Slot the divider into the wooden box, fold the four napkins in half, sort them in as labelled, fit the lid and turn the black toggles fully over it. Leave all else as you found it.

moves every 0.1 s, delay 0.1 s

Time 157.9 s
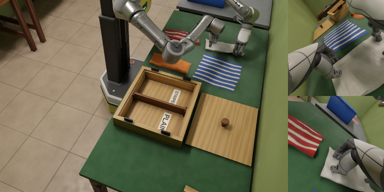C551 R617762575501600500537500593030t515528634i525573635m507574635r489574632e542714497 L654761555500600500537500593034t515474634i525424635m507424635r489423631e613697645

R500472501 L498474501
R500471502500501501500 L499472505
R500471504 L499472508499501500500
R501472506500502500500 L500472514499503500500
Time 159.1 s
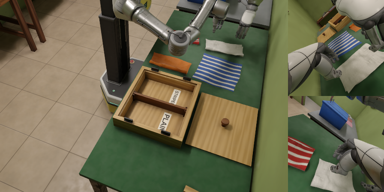C551 R619737580500600500543500590030t515528634i525573635m507574635r489574632e547700497 L655737565500600498543502590034t515474634i525424635m507424635r489423631e617684658

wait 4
L498499500
hold
hold
hold
B500497500
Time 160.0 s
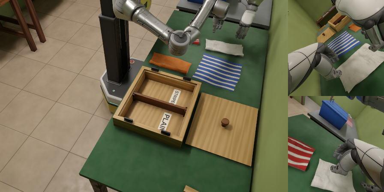C551 R619737580500600500543500590030t515528634i525573635m507574635r489574632e547700497 L655737565500600499543501590034t515474634i525424635m507424635r489423631e617684658

B500488500
B501475501
B501463501
B501452501
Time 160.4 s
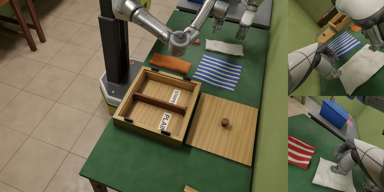C551 R618737576500600499543501590030t515528634i525574635m507574635r489575632e546700492 L653737562499600498543502590034t515474634i525424635m507424635r489423631e615685653

B501445501
B501439501
B501437501
B502438502
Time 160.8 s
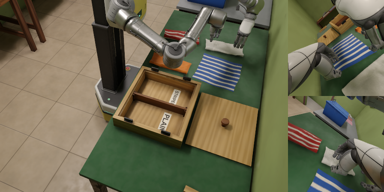C551 R609737554500600500543500590030t515528634i525573635m507574635r489575632e538700470 L645737539500600498543502590034t515474634i525424635m507424635r489423631e607684631

B502442501
B501448501
B501456501
B501467501
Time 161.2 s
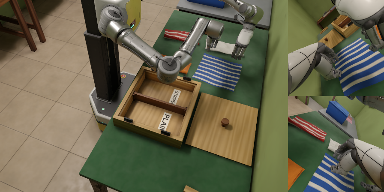C551 R601737530500600500542500591030t515528634i525573635m507574635r489575632e530700447 L637737516500600499543501590034t515474634i525424635m507424635r489423631e598685608

B501480500
hold
hold
hold
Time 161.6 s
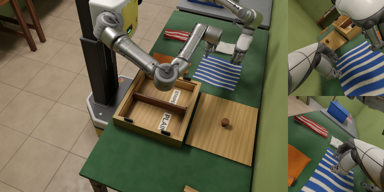C551 R597737521500600500542500591030t515528634i525573635m507574635r489575632e527700438 L633737507500600499542501591034t515474634i525424635m507424635r489423631e595684599

hold
hold
hold
hold
